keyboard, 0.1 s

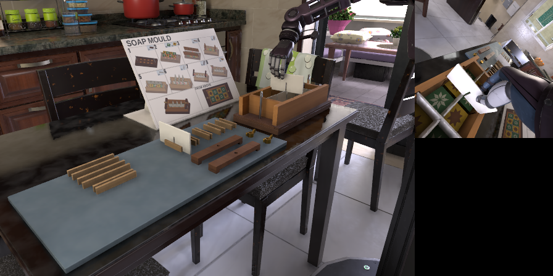R 253 270 1090, -3 100 -3, -56 -4 -83, 0, tips 12 32 104, 17 46 106, 3 44 105, -10 42 102, -23 41 92. Base. Camera 1166, 0 42 91, 100 1 0

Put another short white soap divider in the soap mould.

> f1 j1 x1
